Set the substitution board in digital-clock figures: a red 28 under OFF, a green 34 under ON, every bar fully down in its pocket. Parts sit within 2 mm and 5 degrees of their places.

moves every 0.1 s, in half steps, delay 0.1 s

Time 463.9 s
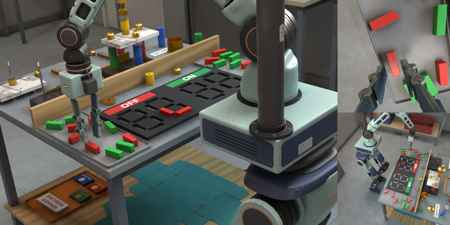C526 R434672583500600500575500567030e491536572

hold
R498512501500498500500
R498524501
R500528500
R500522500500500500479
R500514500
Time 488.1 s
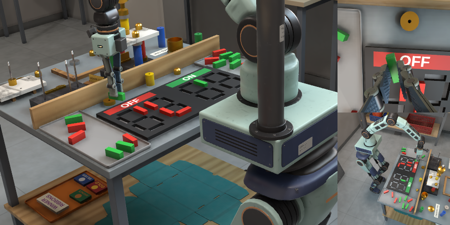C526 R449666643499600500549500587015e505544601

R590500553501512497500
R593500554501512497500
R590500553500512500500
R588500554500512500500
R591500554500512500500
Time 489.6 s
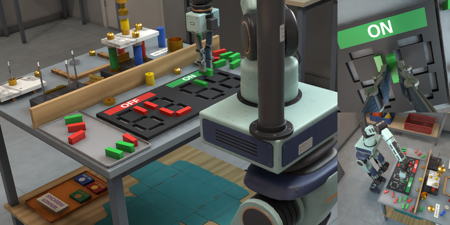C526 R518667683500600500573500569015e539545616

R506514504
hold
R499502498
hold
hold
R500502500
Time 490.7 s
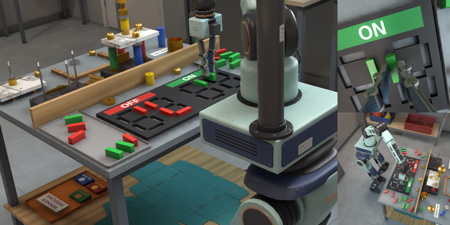C526 R520673685501600500574499568015e539547619

R500510500
R500510500
R500510500
R500514500
R500516500
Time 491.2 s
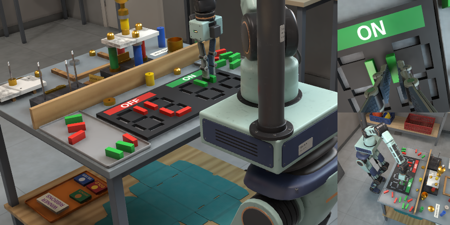C526 R520674685500600501574499568015e539548620

R499494503
R500484500
hold
hold
hold
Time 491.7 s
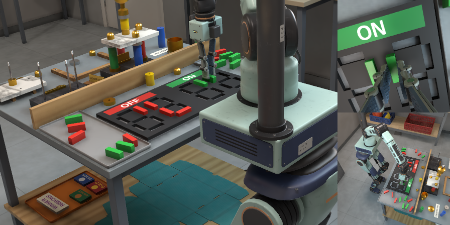C526 R520674685501600500574499568015e539549620

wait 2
R500504500
R502506499
R502508499
R500506500
R500506500
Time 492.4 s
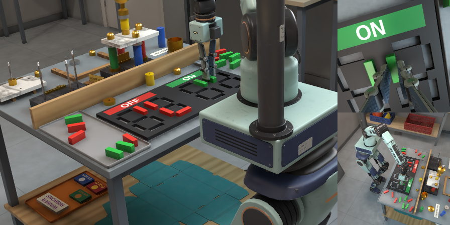C526 R520675684500600500574499568015e539549620

R500504500500500500515
R500502500
hold
hold
hold
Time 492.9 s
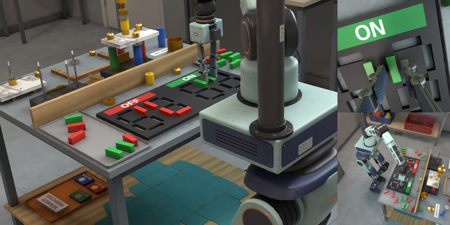C526 R520676684500600500574499568030e539550620

hold
R500482500
R505464502500496500500
R523460502500486500500
R543468500498476501500
R558482499498470501500
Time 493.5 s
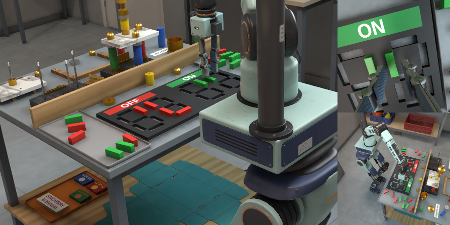C526 R522670685501600501570499571030e541546618

R566490502500466500500
R571496502500464500500
R572500501498466501500
R571502502500466500500
R571502502500466500500
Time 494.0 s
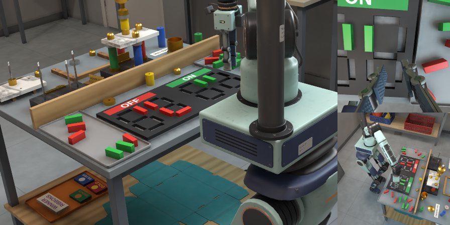C526 R538668685500600500548500588030e554544617

R571500502500466500500
R572502504500468500500
R564506503500470500500
R556510500500472500500
R543510500500478500500
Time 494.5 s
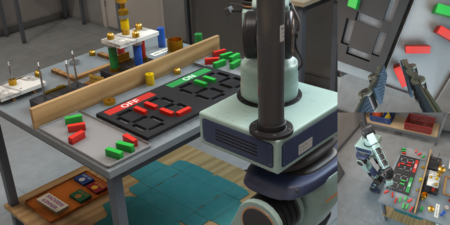C526 R559668685500600500515500599030e566545616

R532512501500484500500
R519512502500490500500
R507510501
R503506501
hold
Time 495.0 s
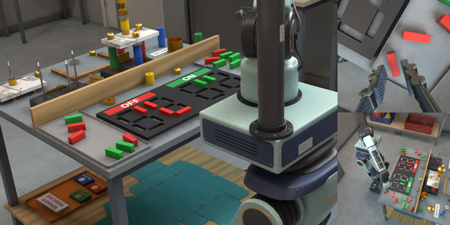C526 R567671686500600500502500600030e571548616

R500500500
hold
hold
hold
R502512499
R501522497
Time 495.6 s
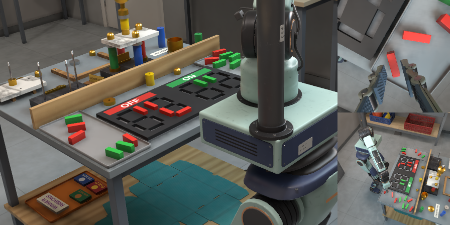C526 R567672686500600500502500600030e571548617

R501526497
R500524500500500500479
R500516500
hold
hold
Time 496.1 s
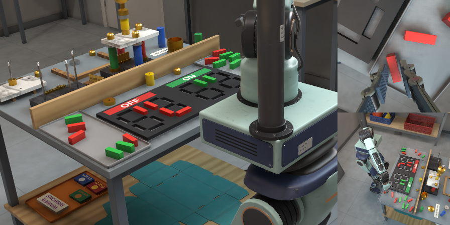C526 R567677685500600500502500600019e572551619

hold
R501478502
R496456497500500500493
R479444481502494499500
R458450461500488500500
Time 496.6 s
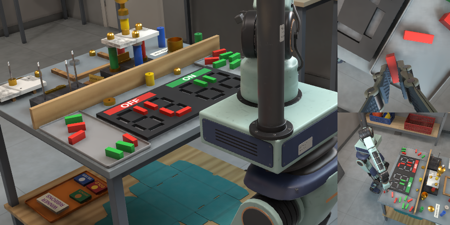C526 R567673685500600500502500600015e571548617

R436468445500482500500
R422488432498480501500
R417498426497480499500
R417498426498480501500
R415498427498478501500
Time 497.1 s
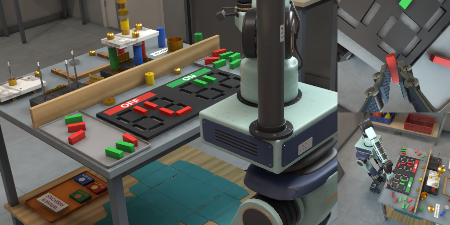C526 R552666672500600501488499599015e563535607

R417500426498480501500
R417500426500480500500
R417500426500480500500
R417500426498480501500
R417500426498480501500
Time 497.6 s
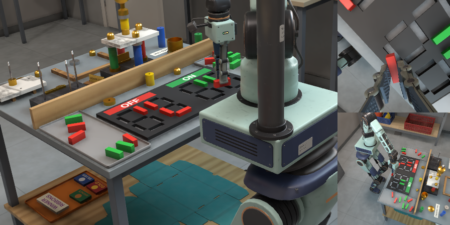C526 R526666650500600501467499595015e552528600

R418498428498480501500
R417500426498478501500
R418500428500478500500
R418500428500480500500
R417500426498480501500
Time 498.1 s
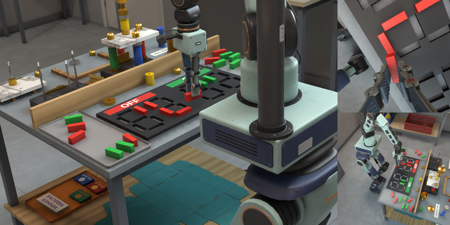C526 R506666631500600501451500587015e540524594

R419500429498480501500
R426502435498482501500e463504494
R433506440499484503500e465508498
R450514456499488503500e467510501
R466520468498492501500e470512507
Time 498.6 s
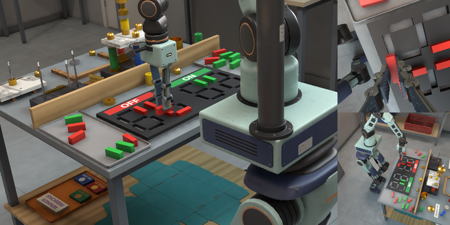C526 R482666611500600501435500576015e529524591

R481520485500496500500e480512508
R494514496e489508505
R500508500
R502502499
hold
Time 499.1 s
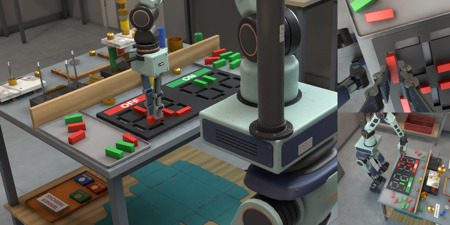C526 R477670607500600500432500573015e524527592

hold
hold
R500504500
R498508501
R498512501
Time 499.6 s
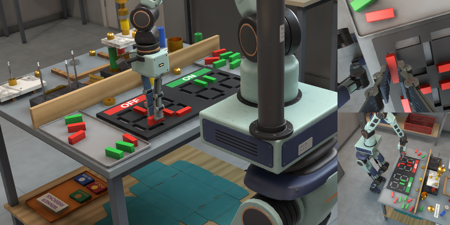C526 R478671606500600500432500573015e523527592

R500512500
R500510500
R500510500
R501512502
R501512502
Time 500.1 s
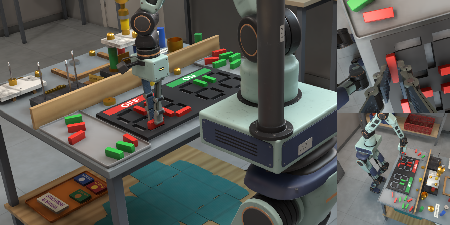C526 R477674607500600500432500573015e521529594

R500510500
R500510500
R500508500
R500506500500500500515
hold
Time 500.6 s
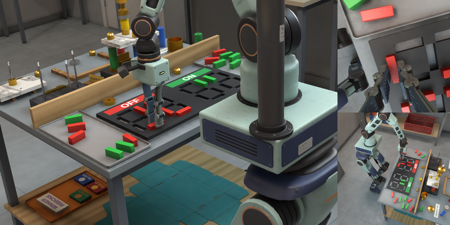C526 R477677607500600500432500573015e520530595

hold
hold
hold
hold
R498480501
R493460499
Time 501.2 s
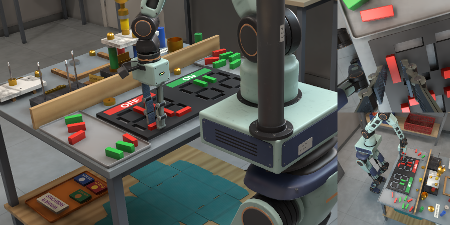C526 R477677607500600500432500573030e519531595

R466456495500496500500
R435466491500494500500
R411482489500492500500
R403494487500492500500
R397498488500492500500
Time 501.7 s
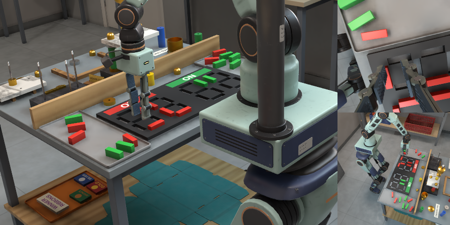C526 R468668606500600501430499571030e518529592

R397500488500492500500
R397502488500492500500
R401502486501492502500
R406504488501492502500
R416508489501494502500
